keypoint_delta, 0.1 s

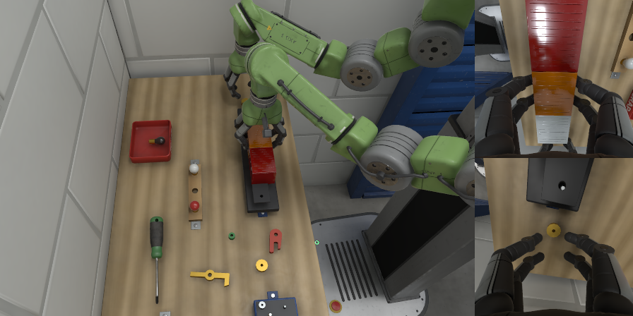R 34 830 814, 0 100 0, -96 0 -29, 34, tips 18 -25 147, 18 25 147, -18 25 147, -18 -25 147. L 68 780 587, 0 100 -1, -100 0 -8, 52, tips 18 34 146, 18 -34 146, -18 -34 146, -18 34 146. Base. Camera 881, 1 83 56, 100 -2 0

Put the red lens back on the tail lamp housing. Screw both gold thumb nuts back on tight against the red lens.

R500500500t499500500i500500499m500500500r500500500 L499502500514500501485500499t500479495i500530490m500532489r500470490 B500500500
